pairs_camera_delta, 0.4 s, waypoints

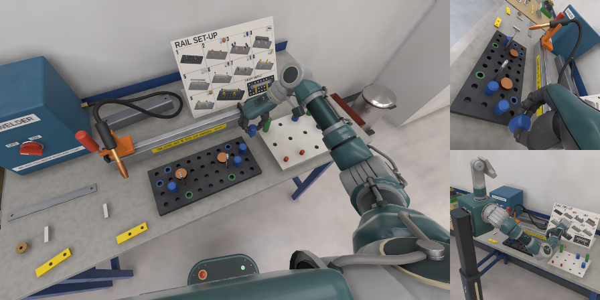R 98 -76 721, 1 51 86, -99 12 -6, 20, tips 15 29 124, 25 62 125, 7 65 125, -10 43 56, -22 42 51. Base. Head -9 59. Camera 700, 0 -51 -86

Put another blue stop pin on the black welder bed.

position x=-80 y=+21 z=+5 rotation rx=-0.1 ry=-2.7 rz=-4.6 grip=-14 thumb thumb_x=+2 thumb_y=+26 thumb_z=-9 index index_x=-2 index_y=-11 index_z=-4 middle middle_x=-1 middle_y=-14 middle_z=-6 ring ring_x=-1 ring_y=-1 ring_z=+0 little little_x=+1 little_y=+0 little_z=+0 | base forward=+0 left=+0 turn_left=+0.0
